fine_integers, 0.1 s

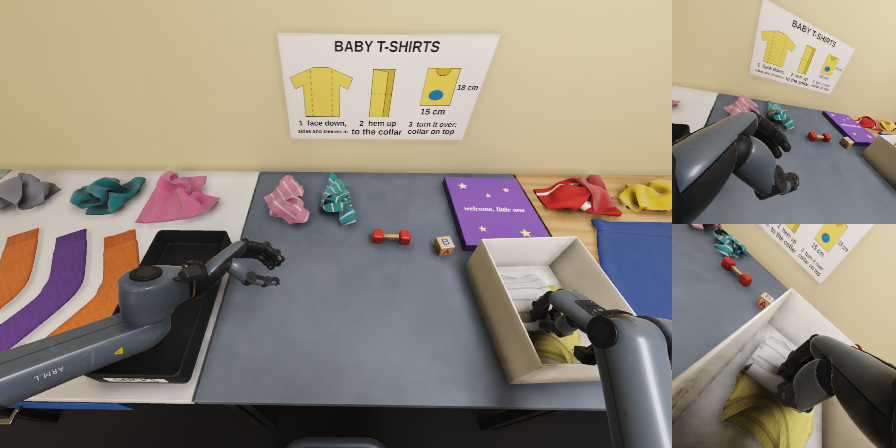R 374 -436 61, 4 -1 -100, 100 3 4, 0, tips 16 44 121, 25 59 124, 6 59 125, -13 53 121. L 450 128 150, 0 -82 -57, -100 0 0, 32, tips 17 -22 124, 26 -71 125, 6 -71 125, -15 -71 120. Base. Head 0 49. Camera 128 0 658, 66 0 -75, 0 -100 0
37364,-43629,6135,21585,22337,302,0,1562,4352,12086,2461,5921,12440,560,5939,12487,-1313,5338,12128,45037,12782,14981,16389,-16399,8539,3212,1676,-2244,12361,2568,-7068,12466,560,-7145,12453,-1477,-7131,12047,0,0,0,16,8495

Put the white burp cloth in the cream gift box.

37131,-43637,5704,21414,22323,506,0,2135,6740,10858,2364,4147,11705,560,4821,11966,-1320,5318,12121,45042,12789,14983,16388,-16400,8541,3213,1612,-2187,12359,2576,-7049,12468,560,-7189,12460,-1502,-7206,12055,-10,0,-3,4,8499
